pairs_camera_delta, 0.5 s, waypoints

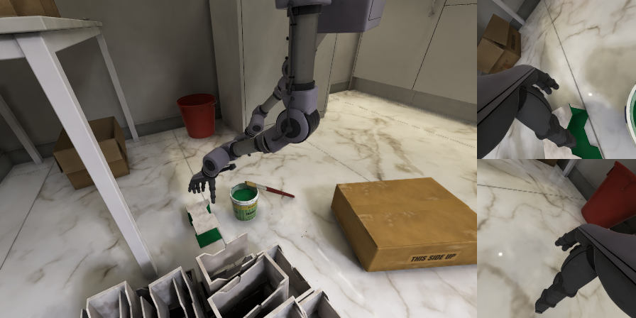R 14 -43 1280, 6 83 55, -81 -28 51, 96, tips 15 -12 123, 26 105 124, 5 106 125, -16 106 122, -40 102 103. L -135 152 917, -2 93 37, 60 31 -74, 90, tips 15 6 124, 25 -99 126, 5 -99 125, -15 -99 122, -39 -97 106. Base. Camera 741, -6 -83 -55

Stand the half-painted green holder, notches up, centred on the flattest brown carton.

R: position x=+0 y=+0 z=+0 | L: position x=-8 y=+70 z=+25 rotation rx=+0.0 ry=+2.5 rz=+2.0 grip=-1 thumb thumb_x=+0 thumb_y=+0 thumb_z=+0 index index_x=+0 index_y=+0 index_z=+0 middle middle_x=+0 middle_y=+0 middle_z=+0 ring ring_x=+0 ring_y=+0 ring_z=+0 little little_x=+0 little_y=+1 little_z=+1 | base forward=+0 left=+0 turn_left=+0.0
